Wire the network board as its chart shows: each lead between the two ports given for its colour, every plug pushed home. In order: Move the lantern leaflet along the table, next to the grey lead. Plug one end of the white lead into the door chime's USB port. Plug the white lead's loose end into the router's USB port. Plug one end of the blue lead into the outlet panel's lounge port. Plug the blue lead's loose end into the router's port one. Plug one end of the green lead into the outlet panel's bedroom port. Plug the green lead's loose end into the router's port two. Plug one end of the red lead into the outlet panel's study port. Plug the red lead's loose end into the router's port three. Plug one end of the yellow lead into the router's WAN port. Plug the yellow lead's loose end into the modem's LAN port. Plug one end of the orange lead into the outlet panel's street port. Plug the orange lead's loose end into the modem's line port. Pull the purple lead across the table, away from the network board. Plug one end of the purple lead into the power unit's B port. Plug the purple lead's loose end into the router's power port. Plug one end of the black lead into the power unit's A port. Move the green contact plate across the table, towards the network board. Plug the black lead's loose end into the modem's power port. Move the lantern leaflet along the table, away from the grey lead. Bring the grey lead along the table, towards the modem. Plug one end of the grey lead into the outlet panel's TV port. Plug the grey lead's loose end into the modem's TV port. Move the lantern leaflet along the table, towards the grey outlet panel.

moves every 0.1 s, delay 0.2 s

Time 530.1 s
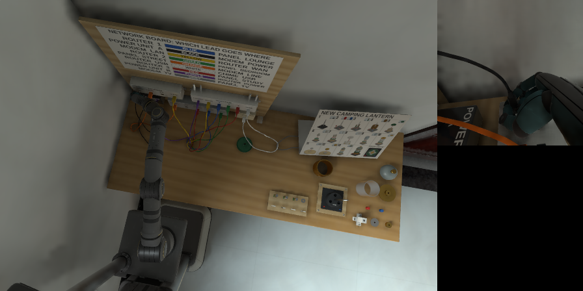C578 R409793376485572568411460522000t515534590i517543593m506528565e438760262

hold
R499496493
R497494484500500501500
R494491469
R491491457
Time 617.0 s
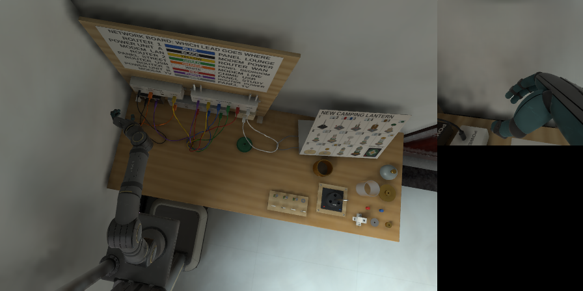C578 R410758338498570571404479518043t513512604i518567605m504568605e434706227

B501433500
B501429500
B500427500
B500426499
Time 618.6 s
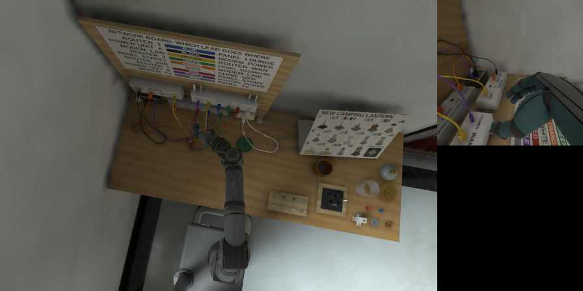C578 R490758322498570571404479518044t513511604i518567605m504568605e514706212

B502465500
B502457500
B503450500
B503443499
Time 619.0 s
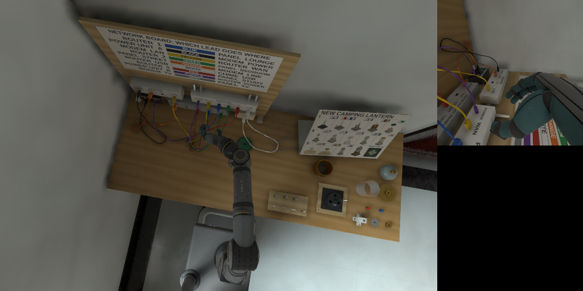C578 R497758321498570571404479518044t513511604i518567605m504568605e523706210

B504437499
B504432500
B504428500
B504425500
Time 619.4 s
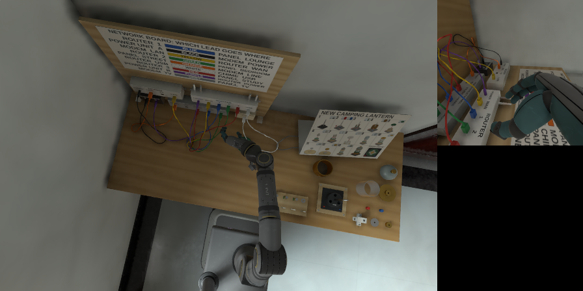C578 R521758318498570571404479518044t513511604i518567605m504568605e545706207

B505423499
B505422500
B505422500
B504424500
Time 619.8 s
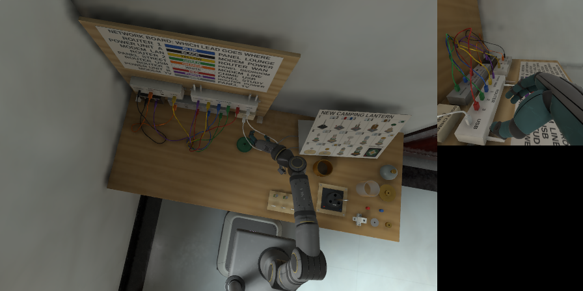C578 R550758314498570571404479518044t513511604i518567605m504568605e574706203

B504426499
B504430499
B504434500
B504439500
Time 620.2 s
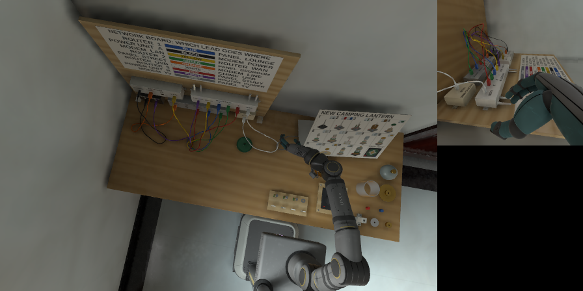C578 R581758310498570571404479518044t513511604i518567605m504568605e604706199

B503445500
B503452500
B502460500
B502467500
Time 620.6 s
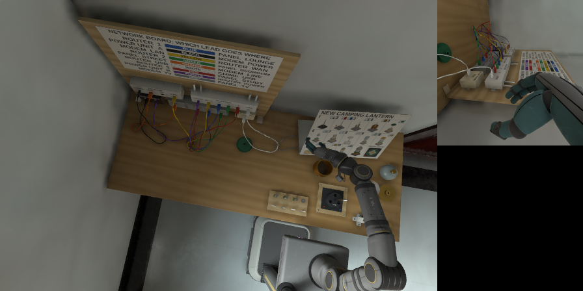C578 R605758306498570571404479518044t513511604i518567605m504568605e629706196

B501476500
B501485500
hold
hold
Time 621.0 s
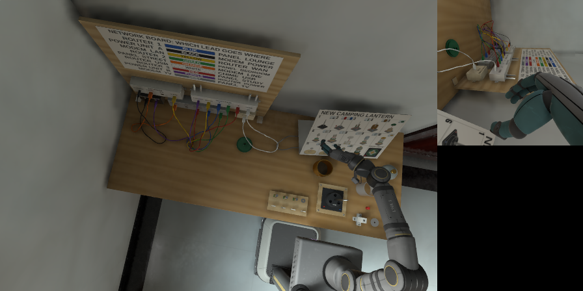C578 R619758304498570571404479518044t513511604i518567605m504568605e643706194

hold
hold
hold
R507490507504506504500
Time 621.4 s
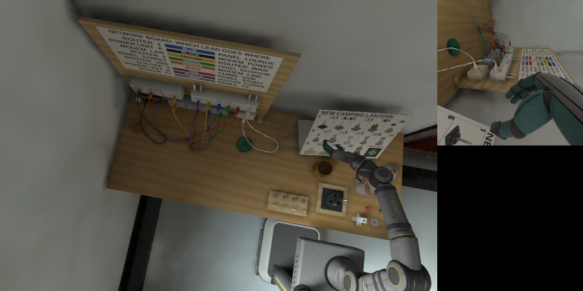C578 R620758304498570571404479518044t513511604i518567605m504568605e644706194

R514481513508512507500
R522474518512517510500
R526473517512519510500
R530475516511521509500
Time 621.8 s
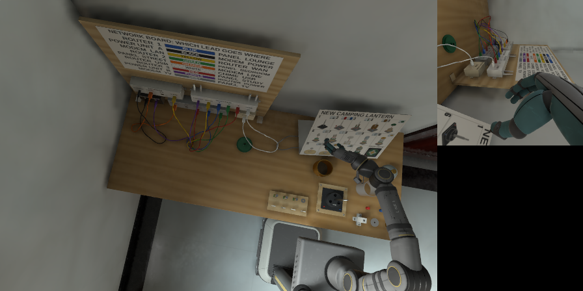C578 R622755306500568574406476522044t513511604i518567605m504568605e644706193

R533477513509522509500
R536480510507522509500
R538483507505523509500
R540487504503523509500
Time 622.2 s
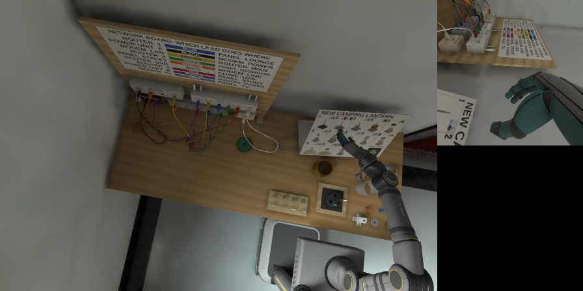C578 R631747312511558581416462539044t513511604i518567605m504568605e644705191

R541492500501523509500
R541497496499523510500
R540500493498523510500
R538504490495522511500
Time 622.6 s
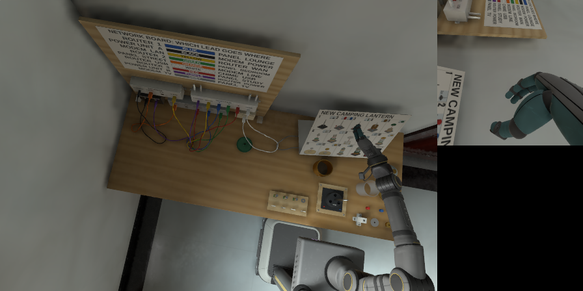C578 R644742313525557578433452557044t513511604i518567605m504568605e644704188

R535508487493521512500
R532512484491520513500
R528516481490518514500
R522518479489516515500
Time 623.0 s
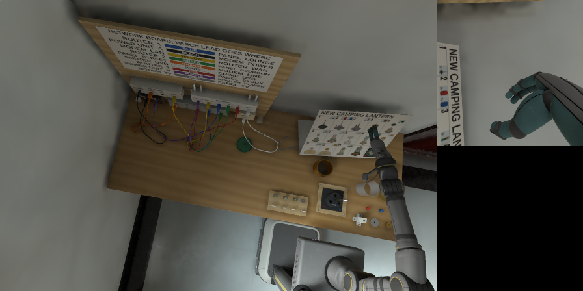C578 R657743310537564568456448573044t513511604i518567605m504568605e643703185

R517519478488514517500
R510519478489511518500
R505518479489509518500
R499517480490506519500
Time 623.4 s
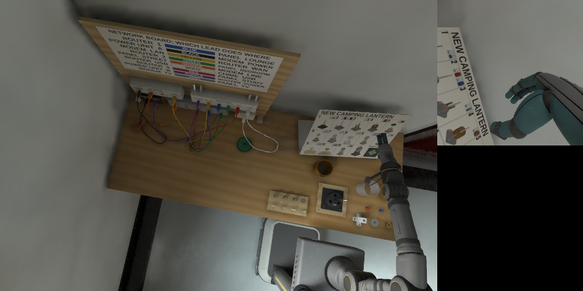C578 R665749303536577552480452585044t513511604i518567605m504568605e642702182

R493515481490503520500
R488510491492500522500e508500498
R486505506494498522500
R492499529496498519500
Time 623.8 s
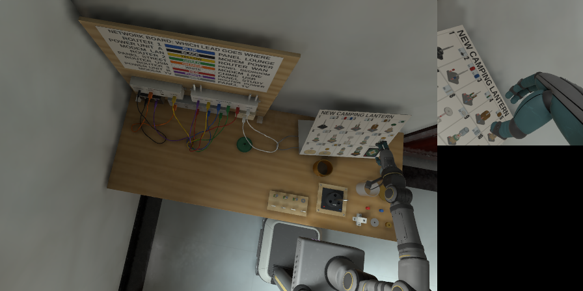C578 R665756295523589540498460592044t513511604i518567605m504568605e643702179

R500495550
R508498564
R512503571
R514510572
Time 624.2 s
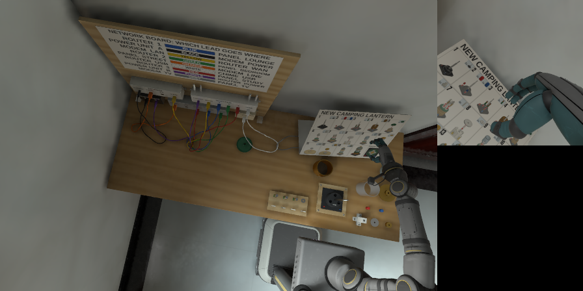C578 R661756301502594534504465594044t513511604i518567605m504568605e649704185

R513516571
R512521563501501499500
R510523553
R507519536
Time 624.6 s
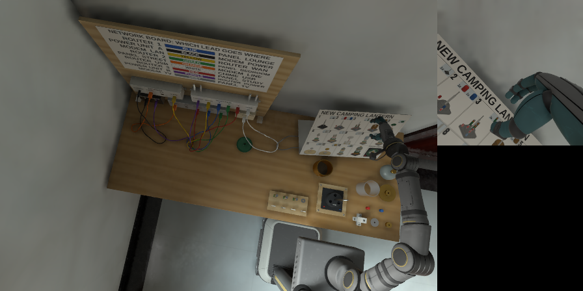C578 R665758321500594533504467594044t513511604i518567605m504568605e655715207

R504512520
hold
R500500502
hold
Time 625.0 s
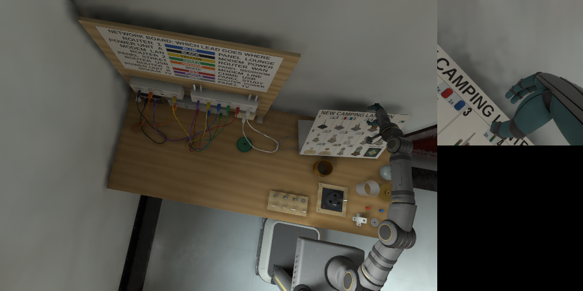C578 R668765338501594533505467594044t513511604i518567605m504568605e656730221

hold
R505508502
R509516503
R510525505499500500500
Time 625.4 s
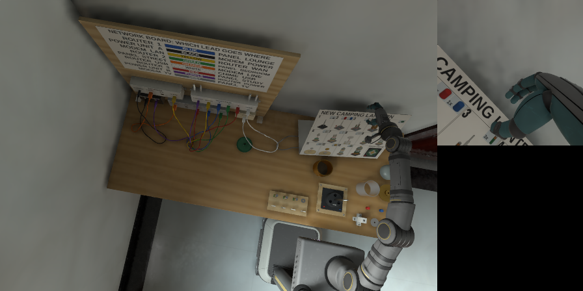C578 R668765339501594534505466594044t513511604i518567605m504568605e655731221

R507526504498500500500
R503518495493500500500
R501508484489500500500
R500500476485500501500
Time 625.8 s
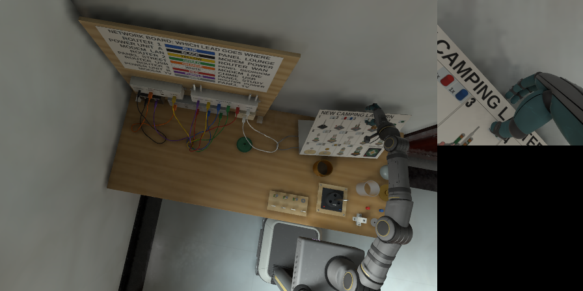C578 R670773340501594533505467594044t513511604i518567605m504568605e657735223

R499497472483500501500
R499497471482500501500
R499496471482500501500
R499497471483500501500
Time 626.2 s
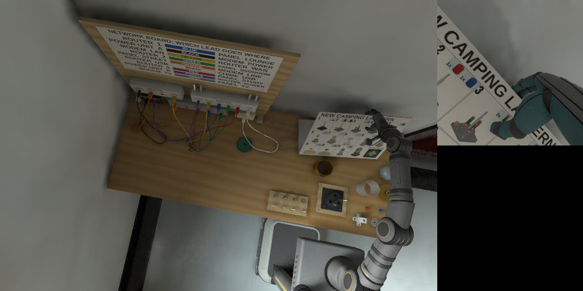C578 R670774333501599517505483598044t513511604i518568605m504568605e656733222

R500497472483500501500
R499498474484500500500
R499498476486500500500
R499499480488500500500
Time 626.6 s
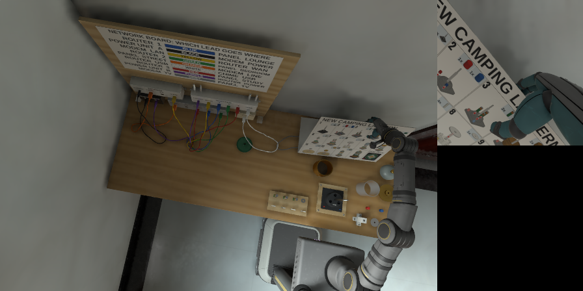C578 R670773323499600498505502600044t513511604i518568605m504568605e655731221

R500498484490500501500
R501499490
hold
R501500498499500500500
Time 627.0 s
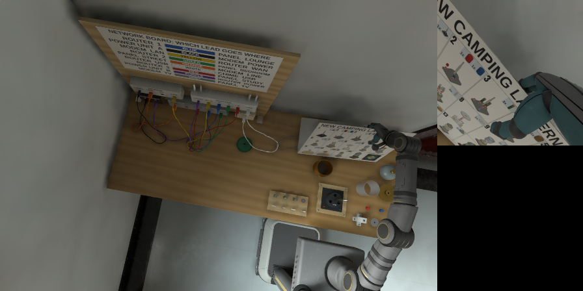C578 R669773316499599484505516599044t513511604i518568605m504568605e655730221

hold
hold
R496498500501502500500t500503500i500497500m500497500
R493497501502504500500t500505500i500495500m500495500
R489495502503506500500i500495500m500495500
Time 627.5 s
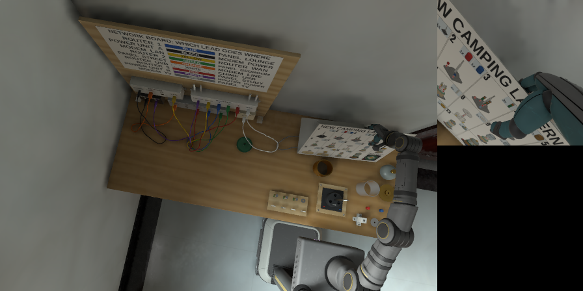C578 R669773315499598483505517598044t513511604i518568605m504568605e655731221

R489495502503506500500t500504500i500495500m500495500
R492496502t500504500i500495500m500495500
Ri500495500m500495500
Rt500503500i500494500m500495500
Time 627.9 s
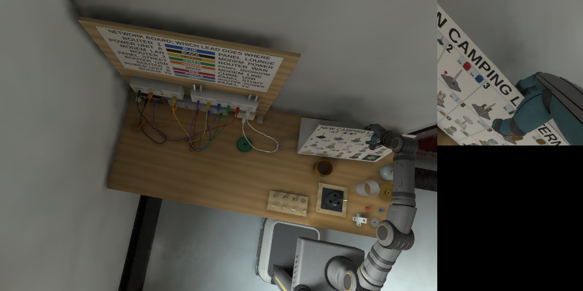C578 R666772316498599486511514598033t513516604i518562605m504562605e653728220

Rt499503500i500494500m500494500
Rt499504500i500494500m500494500
Ri500494500m500494500
Rt500504500i500494499m500494499
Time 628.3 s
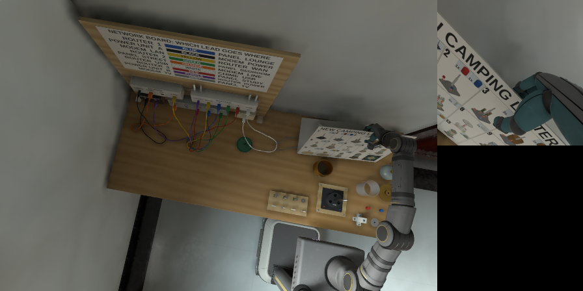C578 R665771316498599486512514598023t513520604i518555606m504556606e652727219

Rt500504500i500493499m500494499
Rt500504500i500494500m500494500
R501498499t500504500m500495500
R500491497501501500500t500504500i500495500m500495500
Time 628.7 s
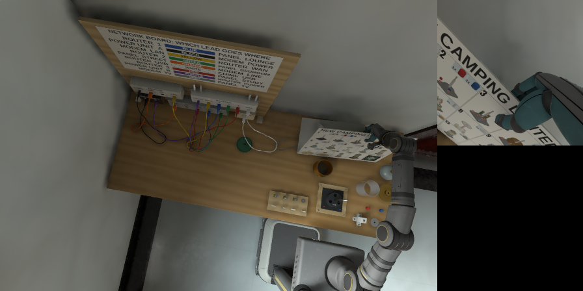C578 R665771316498599486512514598012t513524604i518548605m504549605e652727219

R500481494502501499500t500505500i500495500m500495500
R499467491503500499500t500505500
R499456488503500499500t500505500
R498449484503500500500t500501500m500498499
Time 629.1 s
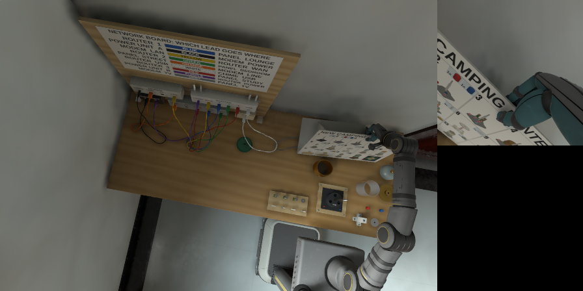C578 R665768315498599488513513598002t513529604i518544606m504543606e652726218

R497447480t502515494i499489495m500493496
R493450475t504528486i498480490m501490494
R488455472t505535478i497476485m501488492
R477464470t506531480m502491494
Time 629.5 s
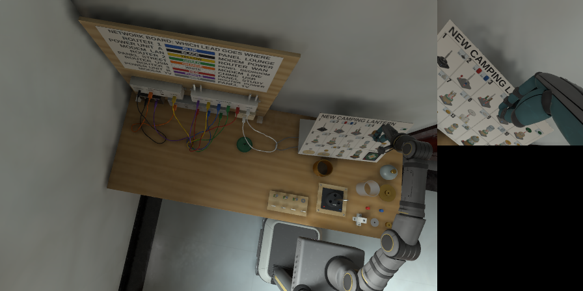C578 R664752310499600491513509599000t513534603i518540605m503539604e651720213

R466473470499501500500i497478486
R456484473498501500500t507527482
R451491475498502500500t506525485i498482489m501492495
R449496477497502501500t504518489i499487493m501495497
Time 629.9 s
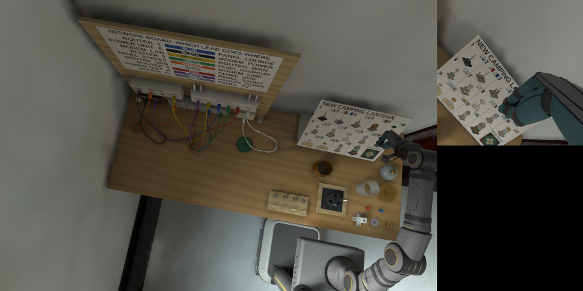C578 R656740300499600491513509599000t511540601i518537603m503538603e647712205

R449497478t502511494i500492496m500497499
R448498478497501501500t501503497i501497499m499500500
R448498478497501500500t501495500i504502501m500502501
R448498478t501495500i505504501m500502501
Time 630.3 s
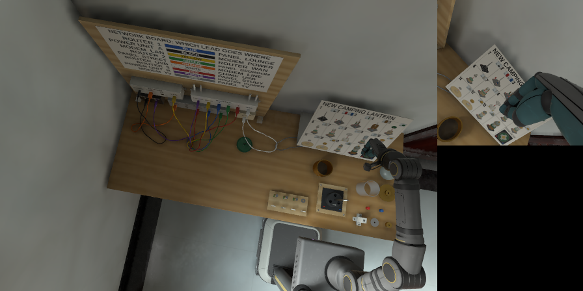C578 R639739293498599488515512598000t509538601i515538604m502539604e642707196

R448497478498502500500
R448497478498502501500
R449497478497502501500
R451498479m501500500
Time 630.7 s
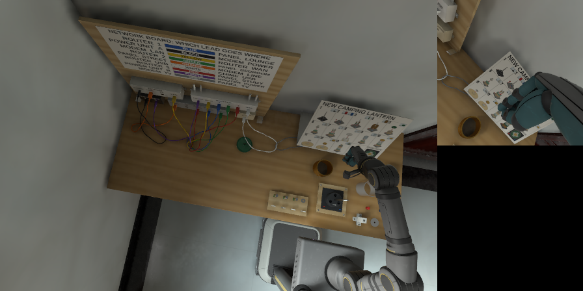C578 R622738285498599486517514598000t510534601i519538604m502541605e637705191

R456497481498501501500t501500501i501503501
R470498487t502513495i500494497m501495497
R484499493t503518492i498490495m501493496
Rt502509497i499498499m501496498
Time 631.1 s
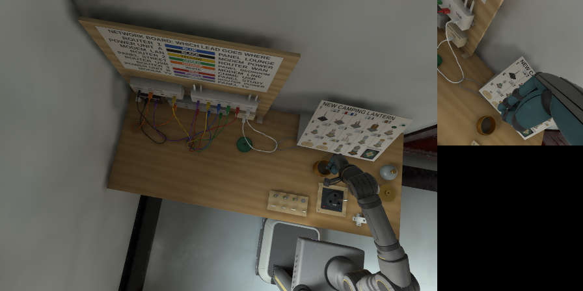C578 R605737278497599484518517597000t510534601i519538604m503542605e634704189

Rt501498501i501505502m501499500
Rt501495501i503506502m501499500
Ri502505502
hold
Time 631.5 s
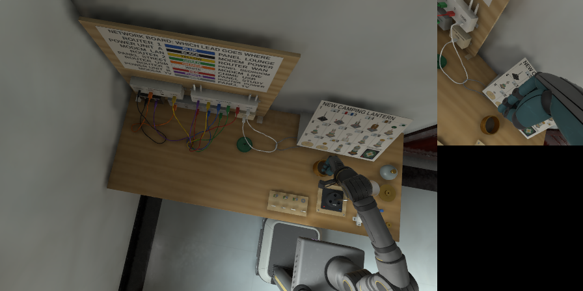C578 R602737277496599483518517597000t510537601i519537604m503542606e633704189

R502499501
Rt501512495i498491496m500495497
R502500501t503525487i497482490m501490494
R502500501t504530482i496480488m501488493
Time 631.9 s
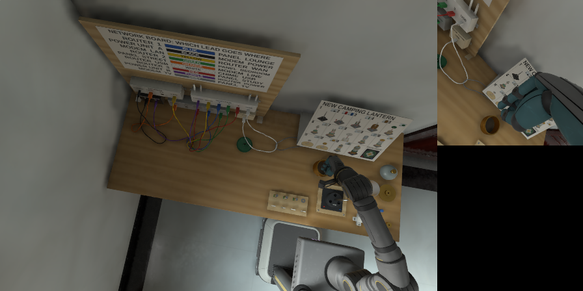C578 R603737277496599483518517597000t511534601i520541605m503541605e633704189

Rt503521488i498488493m501490494
Rt501514493i501492497m500492496
Rt501507496i502498500m499495497
Rt501499499i504503501m500497498
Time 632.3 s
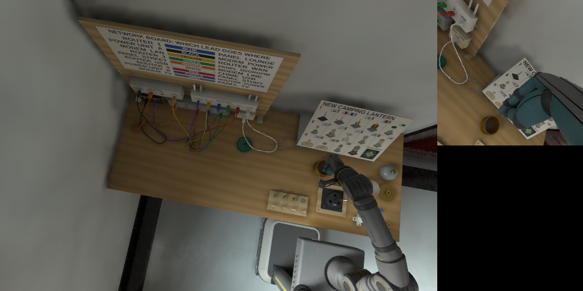C578 R603737278496599483518517597000t509539600i516534602m504542605e633705190

R510503507502500499500t501496500i504505502m502500499
R526509520507500498500t499486502i503515504m501509501
R542515533512501498500t499476503i502526505m499521502
R550518540515501498500t500475502i501526502m500524500
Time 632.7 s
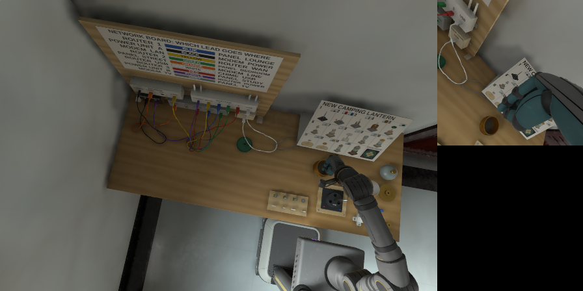C578 R604738279497599484518516597000t510536600i520539604m503542605e633705190

R553519542516501498500t501483501i500519500
R553519542516500497500i498510498
R553520542516500497500t502497501
R553520542516500497500i498501499
